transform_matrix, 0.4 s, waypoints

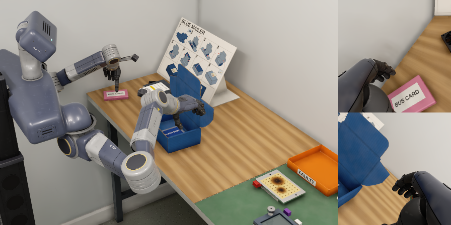R 500 -209 216, 33 8 -94, 91 23 34, 68, tips 15 5 124, 21 88 125, 4 88 125, -13 89 122, -27 90 109. L 515 400 69, 1 2 -100, -40 -92 -2, 88, tips 15 5 124, 21 -98 126, 4 -99 125, -13 -99 122, -28 -99 105. Base. Camera -377 -1495 1221, 45 72 -53, 85 -53 0
right matrix: -0.242 0.911 0.334 0.500 0.970 0.227 0.084 -0.209 0.001 0.344 -0.939 0.216; gripper: 0.068; thumb: 0.015 0.005 0.124; index: 0.021 0.088 0.125; middle: 0.004 0.088 0.125; ring: -0.013 0.089 0.122; little: -0.027 0.090 0.109
left matrix: 0.917 -0.399 0.009 0.515 -0.400 -0.917 0.017 0.400 0.002 -0.019 -1.000 0.069; gripper: 0.088; thumb: 0.015 0.005 0.124; index: 0.021 -0.098 0.126; middle: 0.004 -0.099 0.125; ring: -0.013 -0.099 0.122; little: -0.028 -0.099 0.105
base: 0.000 0.000 0.000

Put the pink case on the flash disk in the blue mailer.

right matrix: -0.242 0.911 0.334 0.500 0.970 0.226 0.085 -0.210 0.002 0.344 -0.939 0.217; middle: 0.004 0.089 0.125; ring: -0.013 0.088 0.121; little: -0.028 0.090 0.109
left matrix: 0.919 -0.394 0.012 0.515 -0.395 -0.918 0.027 0.399 0.001 -0.029 -1.000 0.013; gripper: 0.089; index: 0.021 -0.099 0.126; ring: -0.012 -0.099 0.122; little: -0.028 -0.100 0.105
